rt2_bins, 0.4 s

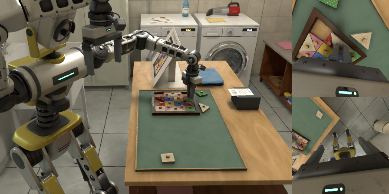R 340 -33 438, 0 0 -100, 0 -100 0, 110. L 344 583 60, 0 1 -100, 89 -45 -1, 12. Base. Camera 876 -600 743, -50 72 -48, 83 56 -1

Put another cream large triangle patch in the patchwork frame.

0 128 128 128 128 128 128 0 129 128 124 128 128 128 254 128 128 128
